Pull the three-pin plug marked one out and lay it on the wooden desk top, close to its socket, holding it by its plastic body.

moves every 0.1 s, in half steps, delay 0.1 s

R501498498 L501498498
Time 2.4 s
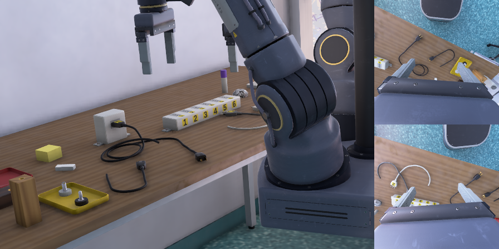C516 R531583676500600500458500409110e590488640 L479566609500600500458500409110e509492537

B505500500
B516500500
B526500500
B527500500
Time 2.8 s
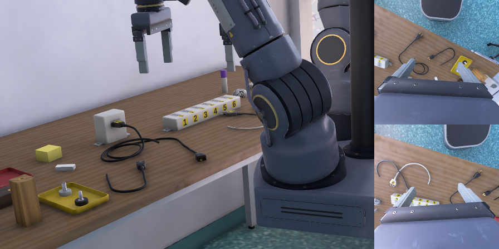C516 R526583679500600500458500409110e585488642 L474566611500600500458500409110e503493540

B516500500
hold
hold
hold
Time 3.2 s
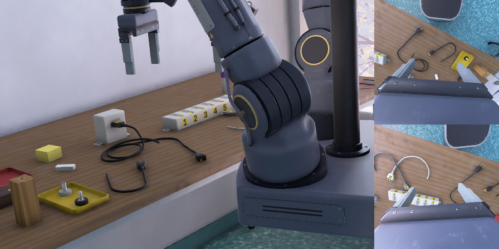C516 R522583680500600500458500409110e582488644 L470565613500600500458500409110e500492541

hold
L496502498
hold
hold
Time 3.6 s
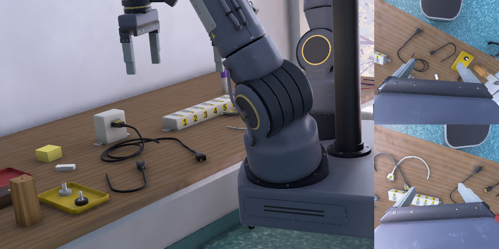C516 R521583680500600500458500409110e581488644 L470566613500600500458500409110e500493542

hold
hold
R486502498500502500460
R468506498500506500460
R444512499500508500460
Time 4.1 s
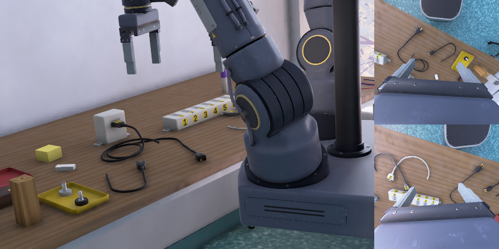C516 R519584680500600500457500410110e578489645 L470566613500600500458500409110e500492542

R426516500500510500500
R411518500502510501500
R407520501502510501460
R405520500499510502472
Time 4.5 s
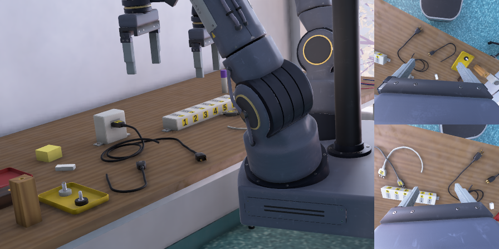C516 R502588681501600500451500413079e562493651 L470566613500600500458500409110e500492542

R407520501499512502500
R405522500502512501500
R402522501502510501500
R402520501501510503500
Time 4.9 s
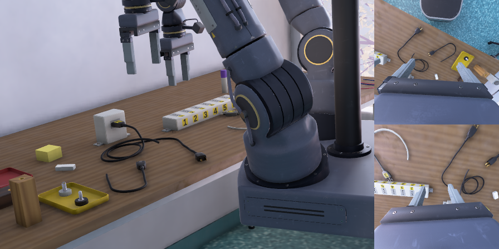C516 R481593681501600500444500417058e544501655 L470566613500600500458500409110e500492541

R405520500501510503500
R407522501502510501500
R410524502502510501500
R418526501499510502500
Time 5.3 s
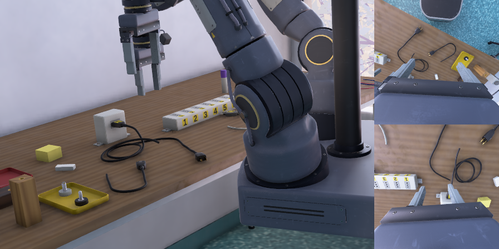C516 R460598682501600500437501422058e526513655 L470566613500600500458500409110e500492541

R426528500499510502500
R444526501502510501500
R465518501502506501500
R486506498
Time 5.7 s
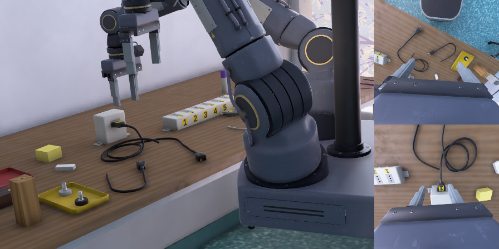C516 R445604682501600500432501427058e515525654 L470566613500600500458500409110e500492541

R496500498499502502500
hold
hold
hold
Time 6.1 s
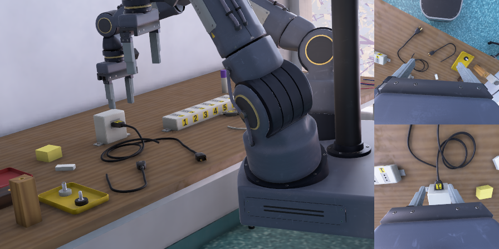C516 R444604682500600500431500428058e515526654 L470566613500600500458500409110e500492541

hold
R503498497
R503496497
hold
hold
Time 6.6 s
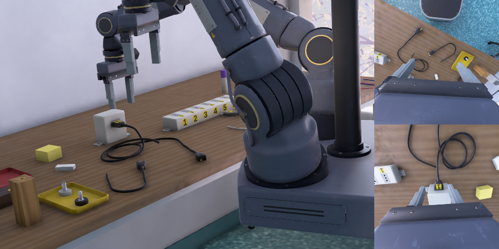C516 R444604682500600500431500428058e515525654 L470566613500600500458500409110e500492541

hold
R498508499
R493520501
R487534505
R484542507
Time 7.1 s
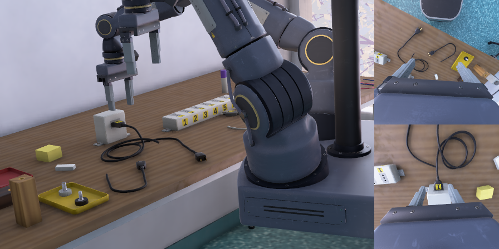C516 R443607683500600500431500428058e513529655 L470566613500600500458500409110e500492541

R487542505
R492538503
R495532502
R497524501
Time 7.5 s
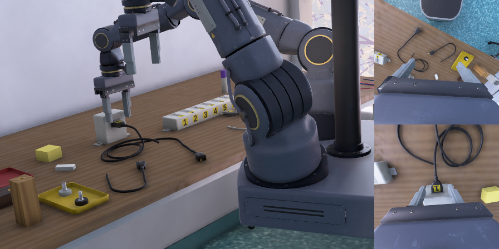C516 R440617684500600499431500428058e509536655 L470566613500600500458500409110e500492541

R500514500
hold
hold
hold
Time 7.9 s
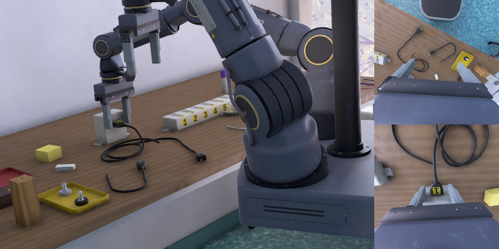C516 R440619684500600500431500428058e509538656 L470566613500600500458500409110e500492541

R503498499502500501460
R503498499502500501460
R501496498500500500460
hold
R501498498500500500460
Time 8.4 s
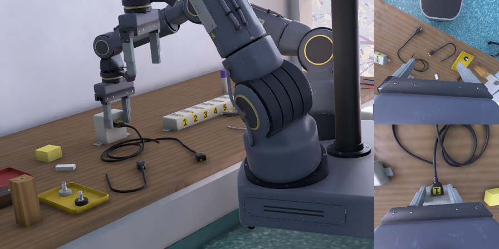C516 R440619684500600500431500428041e509537655 L470566613500600500458500409110e500492541

R503498499500502500466
hold
R503498499500500500500
R504498495
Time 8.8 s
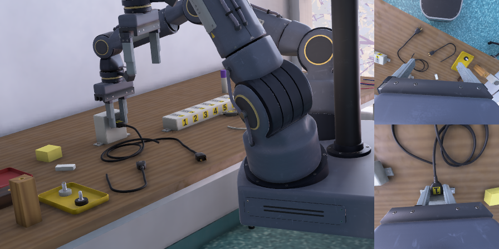C516 R440619684500600500431500428033e509537655 L470566613500600500458500409110e500492541

R509498493
R513498488
R518498483
R525498476
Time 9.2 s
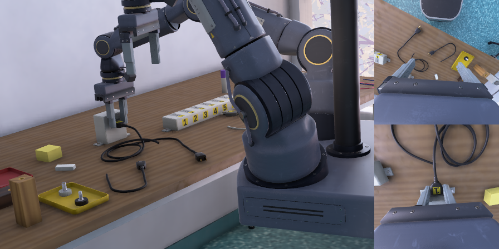C516 R440619684498600501431500428033e510534655 L469566613500600500458500409110e500492541

R533498468
R533498468
R524498478
R515500485
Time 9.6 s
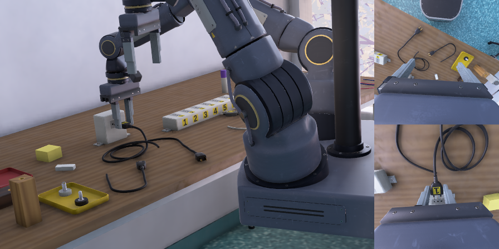C516 R445619679500600500431500428033e514528654 L470566613500600500458500409110e500492541

hold
hold
R503496499
hold
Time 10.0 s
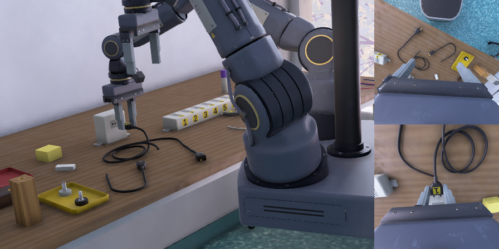C516 R447619678500600500431500428033e514527654 L470566613500600500458500409110e500492541

R505502504500504500500
R514510514500510500500
R524518527500516500500
R531524536500522500500
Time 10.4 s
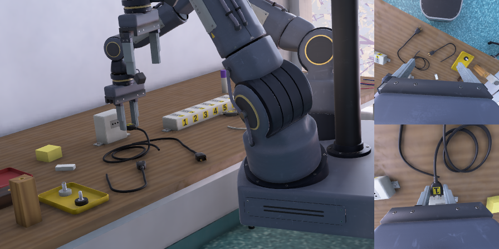C516 R449622681500600500426500433033e515527656 L470566613500600500458500409110e500492541

R532528537500524500500
R531530536500526500500
R524530527502524501500
R513528512502518501500
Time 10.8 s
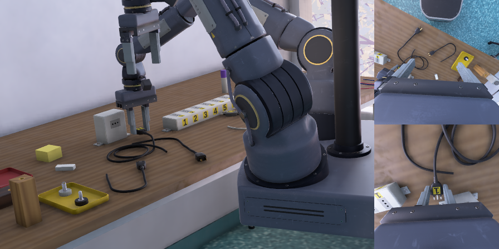C516 R455629689500600500414500448033e516529659 L470566613500600500458500409110e500492541

R504518502500512500500
hold
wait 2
R501500498502500501519
hold
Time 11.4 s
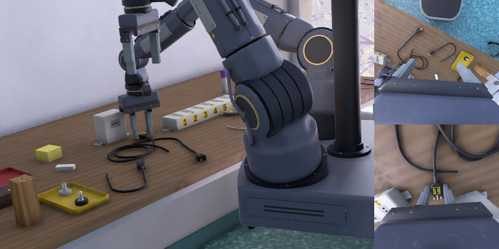C516 R456631689500600500412500453033e515531660 L470566613500600500458500409110e500492541

hold
hold
hold
R501486498
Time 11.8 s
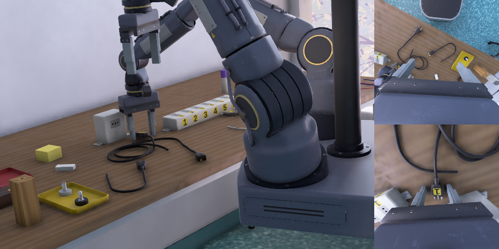C516 R456631689500600500412500453052e515531660 L470566613500600500458500409110e500492541

R501472498
R503456497
R504440495
R508428490
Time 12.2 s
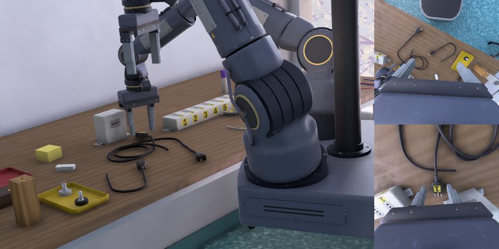C516 R456625689500600500412500453052e518526658 L470566613500600500458500409110e500492541

R515420485
R518420482
R521424480
R518438483
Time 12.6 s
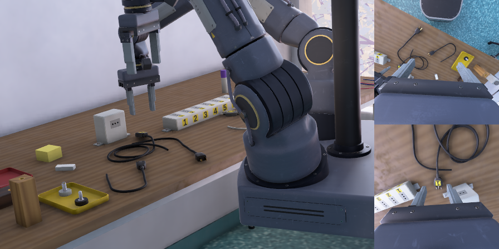C516 R459608686499600500412500453052e524515655 L470566613500600500458500409110e500492541

R514456486
R507476492
hold
R501498498
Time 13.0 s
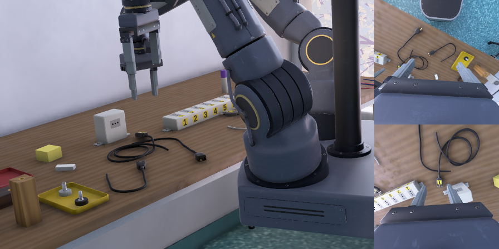C516 R461600684500600500412500453052e527511653 L470566613500600500458500409110e500492541

hold
hold
hold
hold
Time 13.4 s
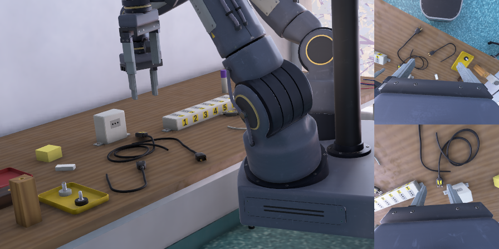C516 R461600684500600500412500453052e527511653 L470566613500600500458500409110e500492541

hold
hold
hold
hold
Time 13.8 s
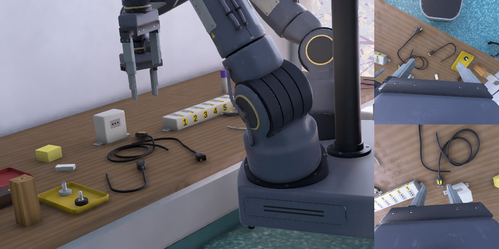C516 R461600684500600500412500453052e527511653 L470566613500600500458500409110e500492541

done
